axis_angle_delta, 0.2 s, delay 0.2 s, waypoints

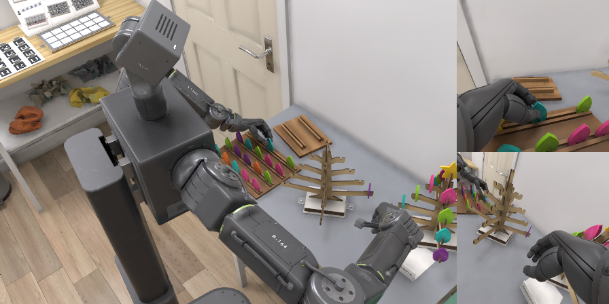R 445 -298 142, -10 28 -95, 78 61 10, 14, tips 12 28 104, 18 55 105, 4 55 105, -10 61 102, -23 63 92. L 443 217 52, 22 -63 -75, -97 -23 -9, 1, tips 11 -35 104, 18 -49 105, 3 -49 106, -10 -61 102, -23 -63 92. Base. Camera -123 -820 1139, 27 68 -69, 87 -48 -13

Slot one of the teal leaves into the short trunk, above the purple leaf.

right position: 0.0 0.0 0.0; gripper: 1.5; thumb: 0.0 0.0 0.0; index: -0.1 0.1 0.0; middle: 0.0 0.0 0.0; little: 0.0 0.0 0.0
left position: 0.2 -0.1 1.0; rotation: -0.54 -0.84 0.02 0.6; gripper: 0.0; thumb: 0.1 -0.7 -0.3; index: -0.1 0.4 -0.1; middle: 0.0 0.4 -0.2; ring: 0.0 -0.1 0.0; little: 0.0 0.0 0.0
base: 0.0 0.0 0.0
